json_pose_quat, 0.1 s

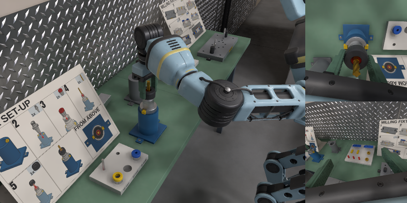R 401 -282 424, 83 38 -40, 41 -91 -1, 110. L 593 361 185, 0 1 -100, 20 98 1, 49. Base. Camera 198 1066 739, 38 -71 -59, -88 -48 1
{"right": {"position": [0.401, -0.282, 0.424], "rotation": [0.119, -0.817, -0.175, -0.536], "gripper": 0.110}, "left": {"position": [0.593, 0.361, 0.185], "rotation": [0.001, 0.103, 0.995, 0.003], "gripper": 0.049}, "base": [0.000, 0.000, 0.000]}

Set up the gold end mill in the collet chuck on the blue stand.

{"left": {"rotation": [0.001, 0.142, 0.990, 0.003], "gripper": 0.064}}
